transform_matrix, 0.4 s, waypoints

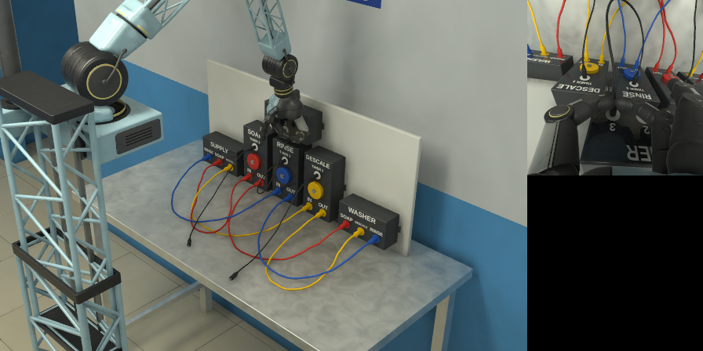R 704 -77 315, 22 2 -98, -10 100 0, 0, tips 0 -13 160, 30 95 176, 0 9 163, -30 95 177. Camera -898 -1564 1382, 62 62 -48, 71 -71 0
matrix: -0.971 -0.096 0.220 0.704 -0.093 0.995 0.021 -0.077 -0.221 0.000 -0.975 0.315; gripper: 0.000; thumb: 0.000 -0.013 0.160; index: 0.030 0.095 0.176; middle: 0.000 0.009 0.163; ring: -0.030 0.095 0.177

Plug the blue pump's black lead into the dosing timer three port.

matrix: -0.967 -0.102 0.234 0.704 -0.099 0.995 0.023 -0.077 -0.235 -0.001 -0.972 0.316; gripper: 0.017; thumb: 0.000 -0.022 0.159; index: 0.030 0.123 0.159; middle: 0.000 0.020 0.160; ring: -0.030 0.119 0.161
